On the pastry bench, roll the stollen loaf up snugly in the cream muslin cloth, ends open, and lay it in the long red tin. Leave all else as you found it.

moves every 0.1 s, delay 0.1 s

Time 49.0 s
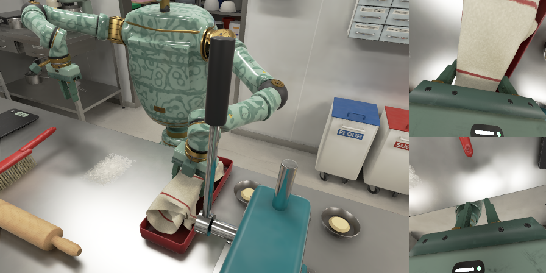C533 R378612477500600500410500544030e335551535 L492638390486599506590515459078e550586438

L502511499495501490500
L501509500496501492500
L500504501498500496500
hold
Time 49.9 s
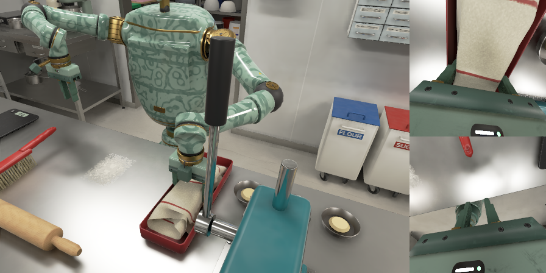C533 R378612477500600500410500544030e335551535 L493643390501600500591499458078e547588437

hold
hold
hold
hold
L501494500
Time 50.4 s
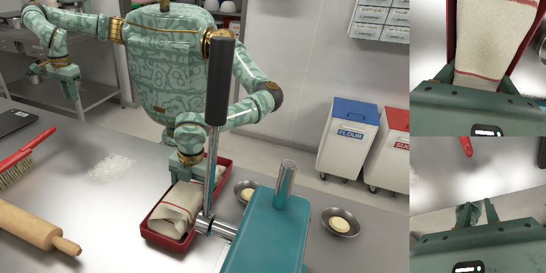C533 R378612477500600500410500544030e335551535 L493643390500600500591500458086e547588437

L501487501
L501476501
L500466501
L502459504
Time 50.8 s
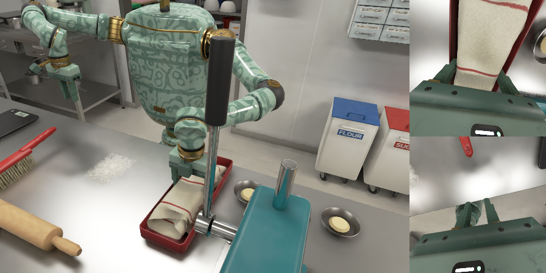C533 R378612477500600500410500544030e335551535 L493636390500600499591500458086e548583436

L505458509501500500504
L508460515
L509464519501500500511
L508473517
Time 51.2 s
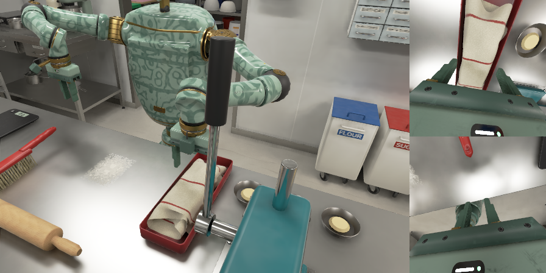C533 R378612477500600500410500544030e335551535 L495618394500600499591500458100e553575438

L506482512
L503490507
L502496503
hold
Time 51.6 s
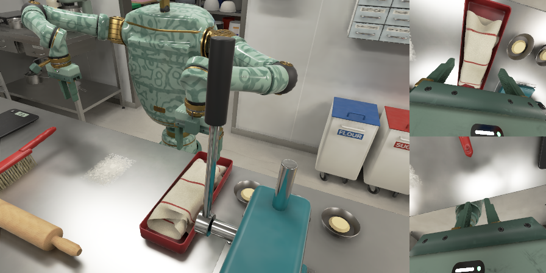C533 R378612477500600500410500544030e335551535 L497612399500600500591500458100e555573439

hold
hold
hold
hold
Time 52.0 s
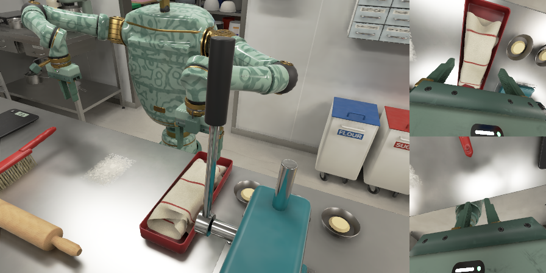C533 R378612477500600500410500544030e335551535 L498612399500600500591500458100e555573439

hold
hold
hold
hold
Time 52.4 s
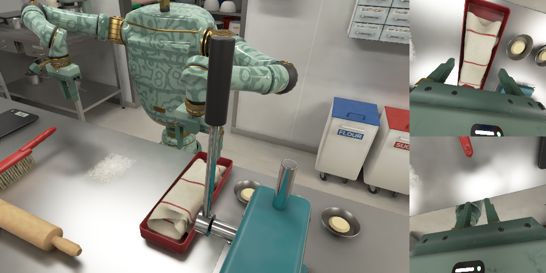C533 R378612477500600500410500544030e335551535 L498612399500600500591500458100e555573439

done
